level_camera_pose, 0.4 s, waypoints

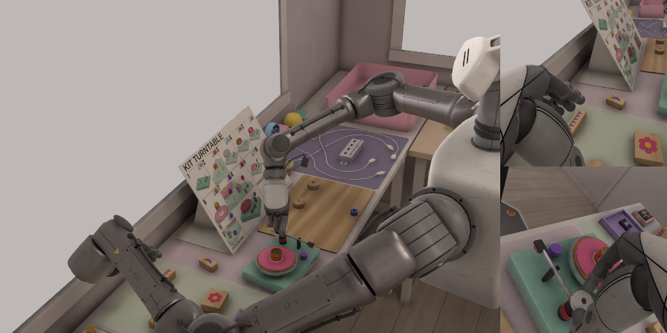R 42 1038 1376, 1 100 1, -5 1 -100, 8, tips 17 34 122, 18 69 123, 7 47 69, -11 45 62. L -266 947 1107, 48 86 16, 18 8 -98, 104, tips 9 10 133, 25 -112 135, 7 -113 135, -11 -113 131. Base. Camera 1114, -2 51 86, 100 5 0
R511760594501600501495501400008t500500500i500500500m500500500r500500500 L434737527548586516518508402104t500500500i500500500m500500500r500500500 B500500500

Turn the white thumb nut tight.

R511760594500600501435500424000t500509498i502492497m500502498r500502498 L434737527548586516518507402104
